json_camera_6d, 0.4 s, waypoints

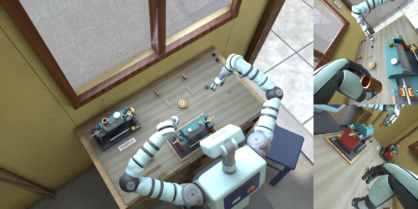R 366 -105 1683, 2 44 90, -85 48 -22, 44, tips 13 11 104, 20 67 105, 6 68 105. L 91 116 1468, 2 44 90, -35 85 -40, 22, tips 13 -22 104, 20 -57 105, 5 -55 105. Base. Camera 1609, -3 -44 -90
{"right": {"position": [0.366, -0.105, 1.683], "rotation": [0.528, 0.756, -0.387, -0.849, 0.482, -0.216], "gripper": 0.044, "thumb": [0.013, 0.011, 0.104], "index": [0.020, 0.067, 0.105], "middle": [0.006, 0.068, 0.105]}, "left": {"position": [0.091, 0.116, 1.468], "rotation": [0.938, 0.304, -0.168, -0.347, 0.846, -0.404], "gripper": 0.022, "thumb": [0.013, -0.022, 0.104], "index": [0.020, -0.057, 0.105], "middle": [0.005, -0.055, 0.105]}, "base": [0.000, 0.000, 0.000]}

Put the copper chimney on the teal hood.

{"right": {"position": [0.330, -0.138, 1.742], "rotation": [0.308, 0.852, -0.423, -0.951, 0.287, -0.114], "gripper": 0.039, "thumb": [0.013, 0.016, 0.104], "index": [0.020, 0.064, 0.105], "middle": [0.006, 0.064, 0.105]}, "left": {"position": [0.155, 0.112, 1.463], "rotation": [0.852, 0.464, -0.245, -0.524, 0.772, -0.360], "gripper": 0.007, "thumb": [0.014, -0.036, 0.101], "index": [0.019, -0.049, 0.104], "middle": [0.005, -0.051, 0.104]}, "base": [0.000, 0.000, -0.001]}
